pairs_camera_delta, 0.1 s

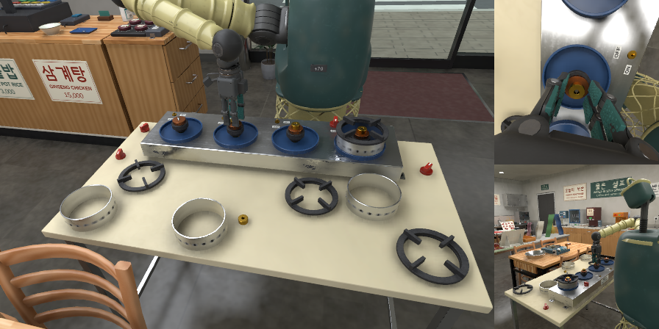R -43 -155 1030, 6 77 63, 35 -61 71, 37. Base. Camera 665, -6 -78 -62

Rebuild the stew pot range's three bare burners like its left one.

position x=+0 y=+0 z=+0 rotation rx=-1.0 ry=-13.1 rz=-10.5 grip=+1
